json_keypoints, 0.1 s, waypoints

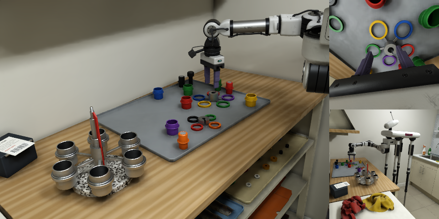R 719 -172 94, 0 0 -100, 92 -39 0, 58. Base. Camera 9 853 541, 63 -65 -41, -73 -68 -5
{"arm": {"points": [719.0, -172.3, 214.4, 683.0, -156.5, 94.5, 754.5, -187.1, 94.2]}, "base": [0.0, 0.0, 0.000]}

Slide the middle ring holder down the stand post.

{"arm": {"points": [723.2, -187.1, 213.1, 687.8, -172.0, 92.9, 759.1, -203.1, 93.2]}, "base": [-0.2, 0.6, 0.000]}
